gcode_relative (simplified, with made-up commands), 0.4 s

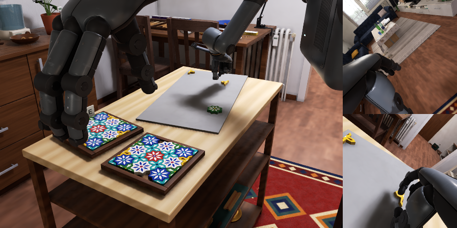R 333 -598 827, 0 0 -100, -42 -91 0, 14, tips 18 25 108, 26 68 109, 6 44 75, -13 40 66. L 428 443 1162, 0 1 -100, -49 -87 0, 96, tips 17 13 122, 29 -106 123, 6 -107 125, -18 -107 121. Base. Camera 315 716 1285, 16 -89 -44, -99 -17 -1

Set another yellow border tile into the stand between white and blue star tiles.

T1 G91 G1 X-21.1 Y-29.9 Z-15.1 A-0.1 B-0.1 C-3.5 S14.1
